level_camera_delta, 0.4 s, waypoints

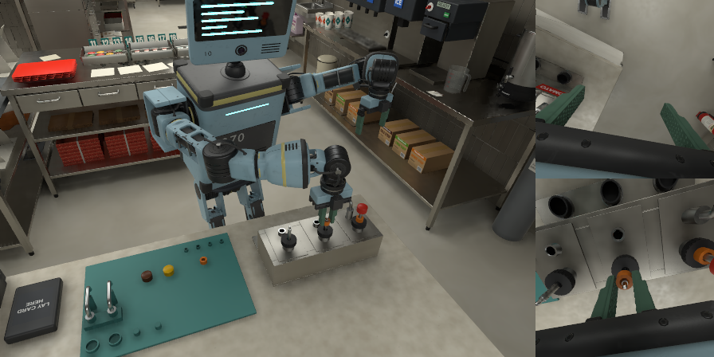R 188 726 762, 0 100 0, 94 0 34, 22. L 384 610 1130, 0 100 0, 84 0 54, 110. Base. Camera 906, 1 60 80, 100 -2 0

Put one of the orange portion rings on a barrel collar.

R500524499500500500478 L500500500 B500500500
